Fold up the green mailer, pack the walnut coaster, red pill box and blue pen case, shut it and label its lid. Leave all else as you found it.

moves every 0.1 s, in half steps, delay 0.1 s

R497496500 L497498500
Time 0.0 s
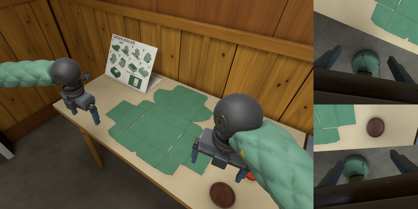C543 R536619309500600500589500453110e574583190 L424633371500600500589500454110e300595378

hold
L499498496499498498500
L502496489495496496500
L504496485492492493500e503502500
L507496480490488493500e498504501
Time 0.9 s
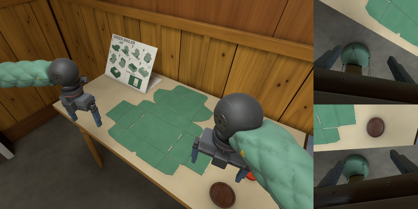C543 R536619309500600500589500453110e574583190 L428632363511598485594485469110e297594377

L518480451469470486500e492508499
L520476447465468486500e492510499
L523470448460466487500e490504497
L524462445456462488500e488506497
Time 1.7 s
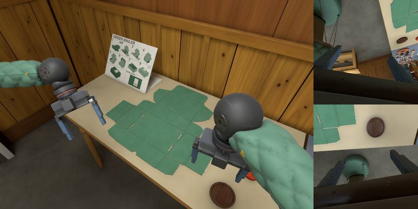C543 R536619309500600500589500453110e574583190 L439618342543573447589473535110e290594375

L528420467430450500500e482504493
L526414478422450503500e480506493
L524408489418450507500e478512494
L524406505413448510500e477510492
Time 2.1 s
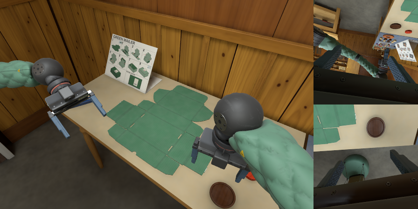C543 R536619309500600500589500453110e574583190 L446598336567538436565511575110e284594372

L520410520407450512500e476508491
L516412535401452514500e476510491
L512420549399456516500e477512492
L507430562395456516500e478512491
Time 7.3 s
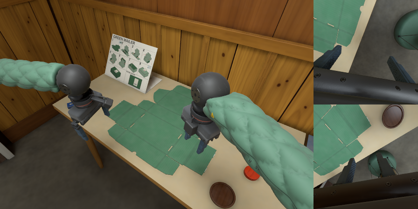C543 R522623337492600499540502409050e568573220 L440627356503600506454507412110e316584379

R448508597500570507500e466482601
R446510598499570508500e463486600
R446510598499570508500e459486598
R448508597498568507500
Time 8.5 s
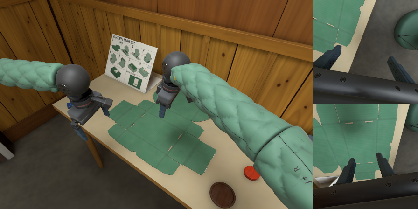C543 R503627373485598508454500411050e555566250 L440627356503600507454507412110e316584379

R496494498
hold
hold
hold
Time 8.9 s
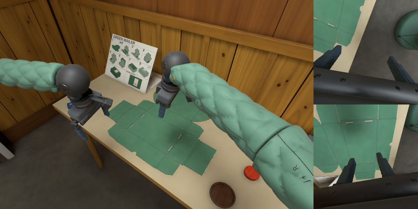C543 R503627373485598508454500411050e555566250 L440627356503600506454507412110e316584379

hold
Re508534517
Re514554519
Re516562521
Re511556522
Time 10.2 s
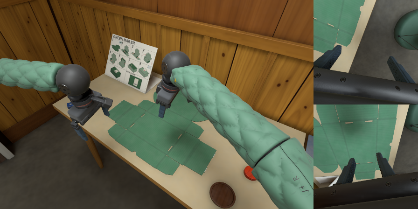C543 R503627373485598508453500411050e559578251 L440627356503600507453507412110e317584381

B519521473
B523525468
B524527466
B523525467
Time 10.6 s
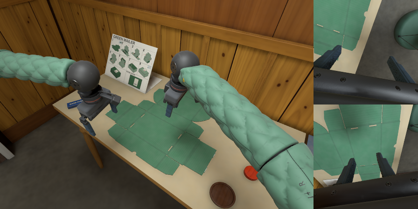C543 R513627375485599509446500416050e558578248 L449628363503600506446507416110e329584399

B519521472
B512514482
B505506492
hold
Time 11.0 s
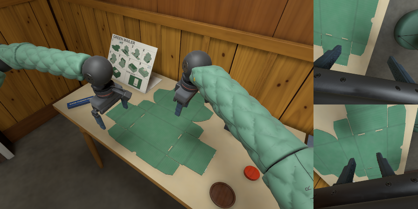C543 R520627375486599510441500420050e557577245 L456627367504600506440507420110e337583409

hold
hold
hold
hold
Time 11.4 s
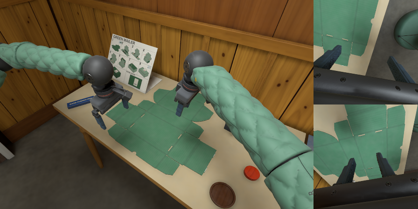C543 R520627374486598510440500420050e557577245 L456627366504600506440507420110e337583409

hold
hold
hold
hold
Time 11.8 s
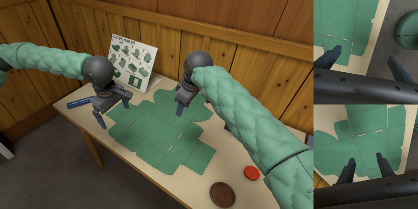C543 R520627374486598510440500420050e557577245 L456627367504600506440507420110e337584409

E502497
E511480
E525456
E535438
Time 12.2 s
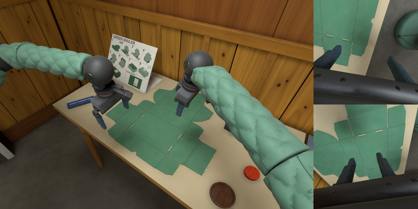C543 R520627374486598510440500420050e557577245 L456627367504600506440507420110e337584409

E534440
hold
hold
hold
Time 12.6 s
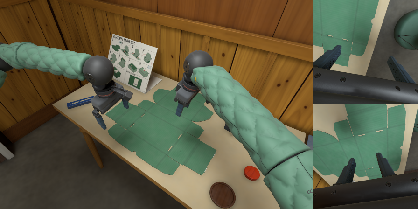C543 R520627374486598510440500420050e557577245 L456627367504600506440507420110e337584409

hold
hold
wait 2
R477538522508500511500 L511542492500500500460
R456578548518500524500 L526586485500500500460
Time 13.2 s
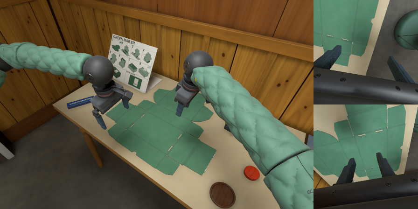C543 R520627375485598511440500420050e558580246 L456628367504600506440507420110e338585410

R450602560522500529500 L535608484500500500460e546554511
R450598560522500529500 L535604484500500500467e546550508
R446594558522502529500e505592536 L531600482e546556508
R443592558523502528500e502598536 L525596484e542556506
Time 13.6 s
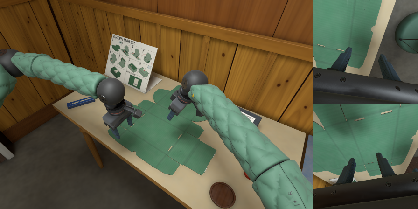C543 R511646386468592523441499419050e560594250 L463648364503600506440507420054e345593411

R446594558523500528500e498608537 L514594489e529554506
R451594554522500526500e495610536 L506590495e521554504
R466574535513502518500 L503554498
R487550512 L500518500
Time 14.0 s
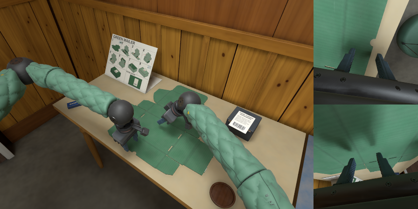C543 R499669399450578537440500420050e560616257 L467671362503600506440507420050e352604412

R497520500
L498496497
hold
hold
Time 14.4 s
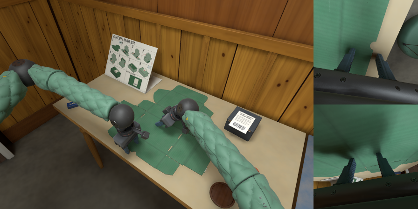C543 R498671400449576539440500420050e560618257 L467672361504600506440507420050e352605412

hold
hold
R499512498499500498500 L500496500
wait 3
R499516498 L502504503499502498500
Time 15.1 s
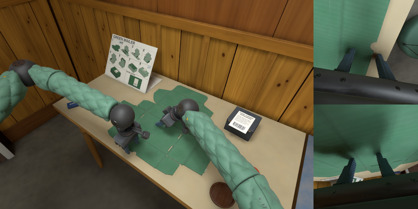C543 R498671400448576539440500420050e560618257 L467672362504600506440507420050e352605412

R499520498 L504510509
L508508514
L510500513
L507500510
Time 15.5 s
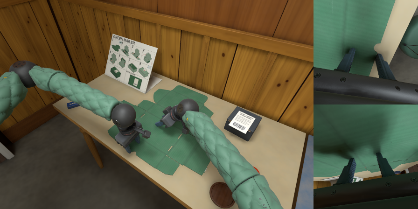C543 R498671400448576539440500420050e560619257 L468673364504600505440506421052e352606413

L505498506
L505490506
L504482505
L504476505
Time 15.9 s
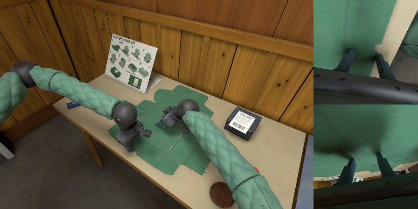C543 R499671400448576539440500420050e560619257 L469672364504600504439506421052e352606412

L505474506
L506472508
L506474508
L507476510
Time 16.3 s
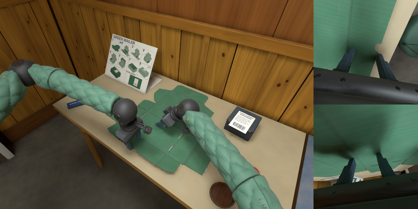C543 R499671400448576539440500420050e560619257 L469667365504600504439506421052e352604412

L504480509
L495496496502500496500e497498500
L486518481505500496500
L486532481508500494500
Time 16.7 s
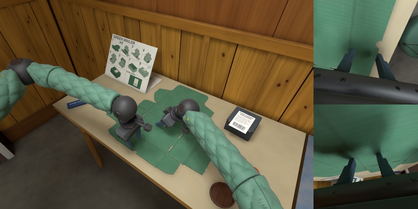C543 R499671400448576539440500420049e560619257 L469667365505600505440507421050e352603412

L493536490510500493500
L504522505506500495500
L508504511503500498500
L508488511503500498500
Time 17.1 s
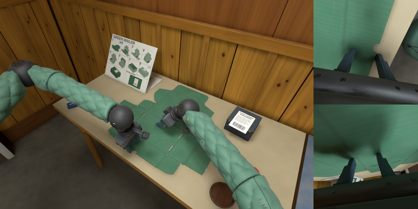C543 R499671400448576539440500420049e560619257 L469672364508599511440514421051e351605412

L503476508505500496500
L504470509508500494500
L507466512513500490500
L513452520523500480500e490470497
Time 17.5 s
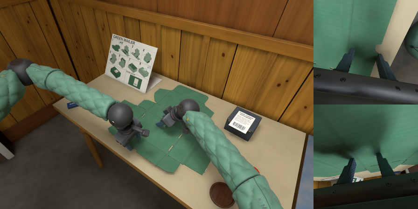C543 R499671400448576540440500420049e560619257 L470667365512598515440519422052e351602412

L521440532534500472500
L524440545532498476500
L525450554522498483500
L527464560513500490500
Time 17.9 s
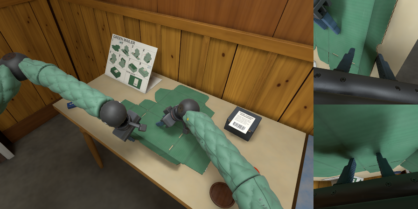C543 R499671400448576540439500420049e560619257 L474656373526590534445543428051e348595411

L527478562505500496500
L527494562498500501500e506506501
L527508562497500502500e508510501
L528522557
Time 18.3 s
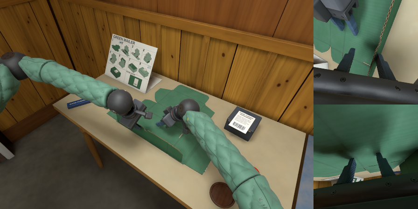C543 R499671400448576540439500420049e560618257 L481655386526591533445542428051e348595411

L526534548
L526546541500500500500
L521552532
L512538519
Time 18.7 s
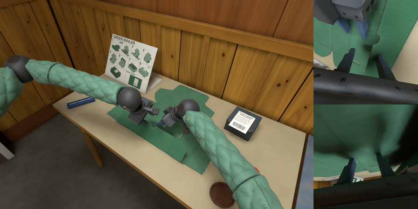C543 R499671400448576540439500420049e560619257 L485662393526591532445541427051e351600412

L506526511
L494498495
L480470477e493482498
L469456458502500499500
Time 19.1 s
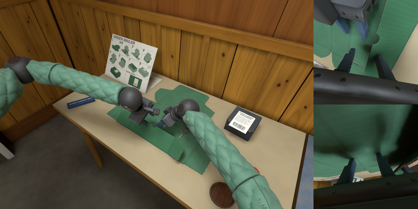C543 R499671400448576540439500420049e560619257 L485661393525591532445541427050e351601412

L465458446497500502500
R493520498 L464474435487500510500
L466488431479500516500
L477494452482500513500
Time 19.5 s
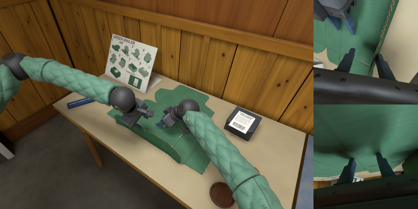C543 R499671400448576540439500420049e560618257 L477655379519595525443531424050e349596411

hold
hold
hold
hold
